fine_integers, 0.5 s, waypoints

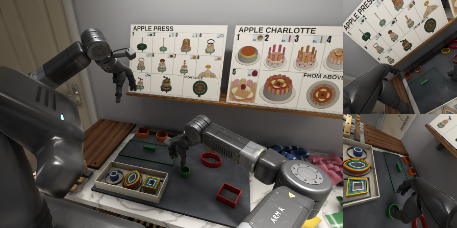R 529 -59 953, -2 -1 -100, 69 73 -2, 46, tips 15 16 124, 24 77 125, 6 78 125, -10 40 66, -21 39 60. L 554 151 1205, 0 0 -100, -100 0 0, 96, tips 15 12 123, 23 -106 124, 6 -106 125, -10 -40 66, -21 -39 60. Base. Camera -76 -231 1505, 83 27 -48, 30 -95 -2
52863,-5909,95349,-11543,-29085,232,4599,1474,1650,12429,2414,7718,12524,629,7780,12502,-964,4003,6615,-2141,3885,5966,55395,15108,120532,22212,-22194,-38,9600,1513,1230,12299,2323,-10556,12428,594,-10620,12529,-1012,-4035,6585,-2126,-3924,5954,0,0,0

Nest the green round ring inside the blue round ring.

53599,-8472,93147,-11970,-29048,35,4769,1487,1587,12424,2408,7774,12519,626,7859,12498,-964,4003,6626,-2112,3868,5953,55416,15117,120516,22207,-22185,-29,9600,1507,1197,12309,2308,-10567,12423,599,-10622,12529,-1035,-4057,6609,-2096,-3934,5947,-7,-12,-2
